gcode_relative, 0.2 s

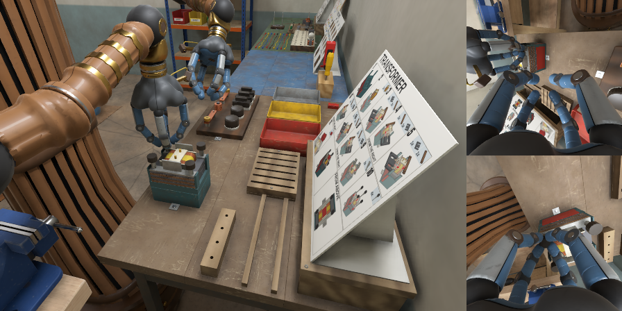R 407 -31 146, 0 0 -100, 49 -87 0, 16, tips 0 -17 178, 19 -3 178, 4 19 178, -17 3 178. L 442 173 205, 6 -70 -71, -75 44 -50, 35, tips 0 28 179, 27 0 179, 0 -28 179, -28 0 178. Base. Camera 788 -573 542, -27 77 -58, 95 32 0

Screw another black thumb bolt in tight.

T1 G91 G1 X-0.4 Y0.6 Z0.0 A-0.2 B-0.3 C-3.4 S1.4
T1 M100 (index) 0.0 1.1 0.0
T1 M100 (middle) -1.1 0.0 0.0
T1 M100 (ring) -0.1 -1.2 0.1
T2 G91 G1 X0.0 Y0.0 Z0.0 A0.0 B0.0 C0.0 S36.0
